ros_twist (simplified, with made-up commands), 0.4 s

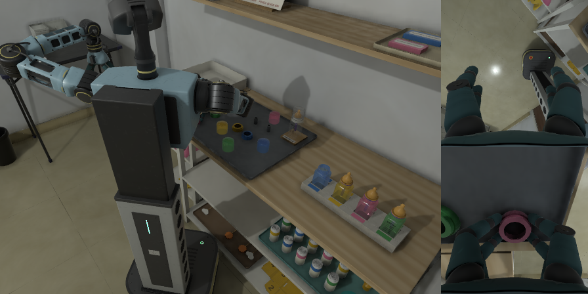R 469 -33 23, 0 0 -100, -75 66 0, 39, tips 19 -27 130, 19 28 131, -19 28 131, -19 -28 131. L 329 342 289, 0 0 -100, 0 -100 0, 112, tips 19 66 131, 19 -66 131, -19 -66 131, -19 66 131. Base. Camera -808 -388 893, 77 13 -62, 17 -99 0

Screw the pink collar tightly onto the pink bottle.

right_twist: {linear: {x: -0.063, y: -0.124, z: 0.113}, angular: {x: 0.00, y: 0.00, z: -0.27}}
right_gripper: {position: 0.024}
right_thumb: {thumb_x: 0.000, thumb_y: 0.000, thumb_z: 0.000}
right_index: {index_x: 0.000, index_y: 0.000, index_z: 0.000}
right_middle: {middle_x: 0.000, middle_y: 0.000, middle_z: 0.000}
right_ring: {ring_x: 0.000, ring_y: 0.000, ring_z: 0.000}
left_twist: {linear: {x: 0.000, y: 0.001, z: 0.000}, angular: {x: 0.00, y: 0.00, z: 0.00}}
left_gripper: {position: 0.112}
left_thumb: {thumb_x: 0.000, thumb_y: 0.000, thumb_z: 0.000}
left_index: {index_x: 0.000, index_y: 0.000, index_z: 0.000}
left_middle: {middle_x: 0.000, middle_y: 0.000, middle_z: 0.000}
left_ring: {ring_x: 0.000, ring_y: 0.000, ring_z: 0.000}
cmd_vel: {linear: {x: 0.000, y: 0.000}, angular: {z: 0.000}}
